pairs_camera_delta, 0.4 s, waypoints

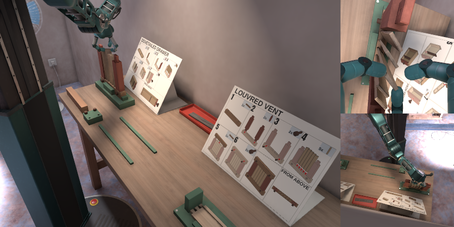R -319 -332 1381, 6 65 76, 93 -31 20, 32, tips 0 -26 137, 18 10 134, -23 13 137. Base. Camera 737, -1 -84 -55

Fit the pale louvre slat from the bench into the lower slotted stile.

position x=+0 y=+7 z=+4 grip=-15 thumb thumb_x=+0 thumb_y=+4 thumb_z=-2 index index_x=+0 index_y=+0 index_z=+0 middle middle_x=+6 middle_y=-1 middle_z=-3
